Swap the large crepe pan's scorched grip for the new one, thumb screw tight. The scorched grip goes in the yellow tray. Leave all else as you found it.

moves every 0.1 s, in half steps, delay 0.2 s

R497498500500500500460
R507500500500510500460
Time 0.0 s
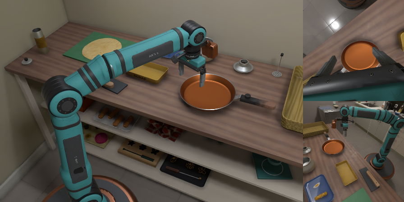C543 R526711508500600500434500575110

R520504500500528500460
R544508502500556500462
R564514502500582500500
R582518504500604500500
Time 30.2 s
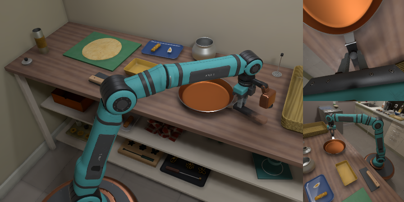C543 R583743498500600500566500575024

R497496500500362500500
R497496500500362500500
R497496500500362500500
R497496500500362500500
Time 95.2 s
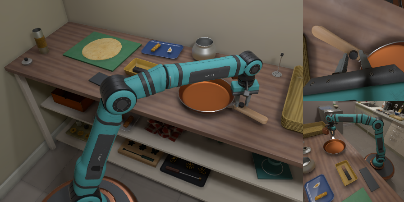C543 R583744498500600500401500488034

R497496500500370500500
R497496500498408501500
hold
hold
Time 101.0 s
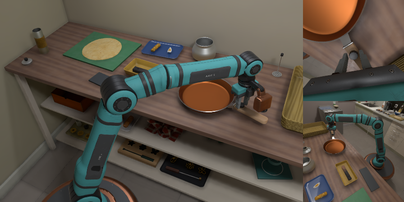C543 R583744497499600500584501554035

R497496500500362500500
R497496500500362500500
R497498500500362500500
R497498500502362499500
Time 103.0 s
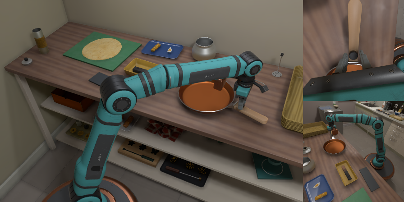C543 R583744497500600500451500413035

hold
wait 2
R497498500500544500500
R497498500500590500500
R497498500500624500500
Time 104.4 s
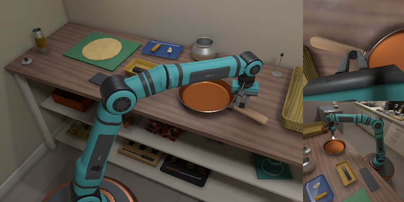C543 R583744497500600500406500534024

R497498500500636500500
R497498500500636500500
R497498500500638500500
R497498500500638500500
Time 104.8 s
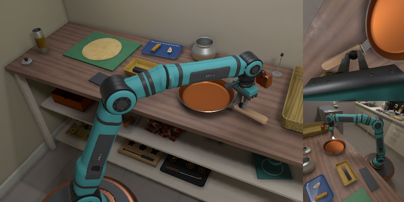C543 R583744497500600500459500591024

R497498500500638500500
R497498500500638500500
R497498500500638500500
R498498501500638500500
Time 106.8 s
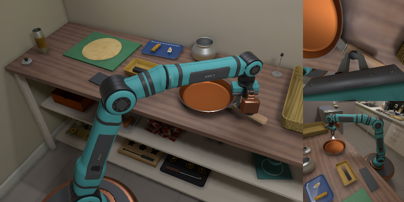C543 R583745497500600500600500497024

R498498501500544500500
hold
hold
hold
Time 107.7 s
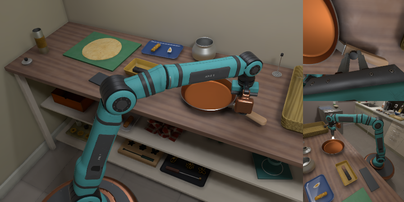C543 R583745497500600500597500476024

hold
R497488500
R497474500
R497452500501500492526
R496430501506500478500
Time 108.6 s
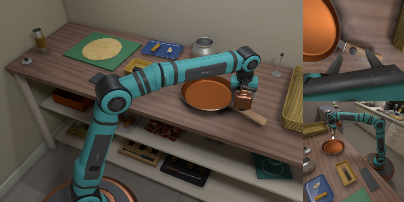C543 R583735497509600503597492475070

R446418485514500455500
R446422485514500455500
R452432486511500462500
R459446488
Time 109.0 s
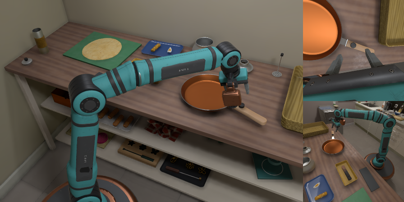C543 R575721495535593511591469474070

R471464491
R484480495502500496500
hold
hold
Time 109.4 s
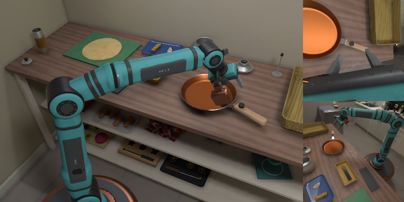C543 R568712493550585515585455472070

hold
hold
hold
hold
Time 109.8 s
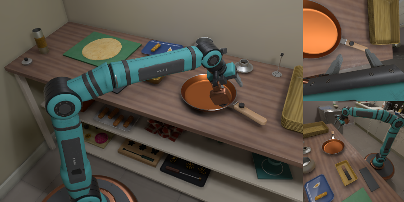C543 R568711492551585516584455471070

hold
hold
hold
hold
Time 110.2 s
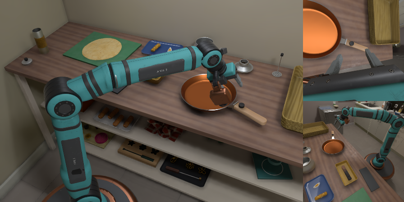C543 R568711492551585516585455471070

hold
hold
hold
hold
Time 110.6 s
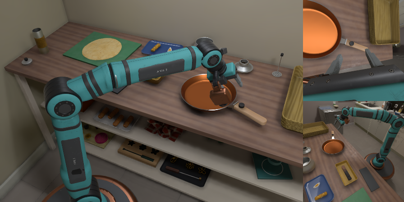C543 R568711492551585516585455471070

done
